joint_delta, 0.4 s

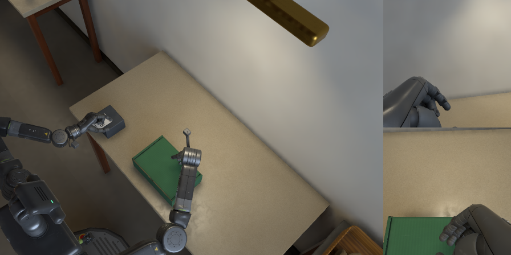R joints 87 14 -62 59 77 -87 73, 610 -15 160, -36 58 -73, 79 -23 -57, 18, tips 15 27 124, 21 59 126, 4 60 125, -12 64 122, -27 90 109. L joints 64 91 -83 134 -28 -42 137, 474 318 155, 72 -33 -61, -70 -32 -64, 17, tips 15 -24 125, 15 -69 125, 6 -44 75, -10 -40 66, -22 -39 60. Torso joints 246. Base. Camera 169 -504 1568, 36 35 -86, 75 -65 6

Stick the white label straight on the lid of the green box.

R500499500497500501499486t500506500i500491499m500492500r500490500l500500500 L393618335494066359795499t500500500i500500500m500501500r500500500l501501500 B500500500
